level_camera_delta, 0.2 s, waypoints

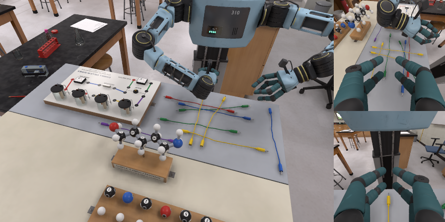R 210 570 836, 28 30 91, 96 0 -29, 12, tips 19 -14 131, 19 14 131, -19 14 131, -19 -14 131. L 364 508 627, -79 61 9, 12 0 99, 23, tips 19 20 131, 19 -20 131, -19 -20 131, -19 20 131. Base. Camera 1585, 1 70 71, 100 -2 0

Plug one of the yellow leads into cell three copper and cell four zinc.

R499499504500500500499t500499500i500500500m500500500r500500500 L499498505500500500499t500500500i500500500m500500500r500500500 B498500499
